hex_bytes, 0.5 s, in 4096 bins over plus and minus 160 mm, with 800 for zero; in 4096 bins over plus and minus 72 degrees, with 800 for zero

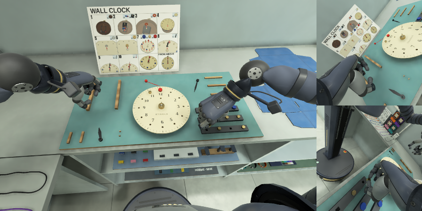R 181 466 255, 0 100 0, -90 0 -43, 1, tips 18 34 106, 19 57 108, 7 43 68, -10 40 60, -21 39 55. L -220 379 305, 0 100 0, -36 0 -93, 11, tips 17 -29 107, 18 -65 108, 7 -44 74, -10 -41 66, -21 -39 60. Camera 518, 0 80 60, 100 0 0

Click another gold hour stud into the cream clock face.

41AAED5F0800800800FFF8008008008037EC7FB8008017DA80180B7DE7FC8127DD800800800800800800E29800800800800800800800800800800800800800800800
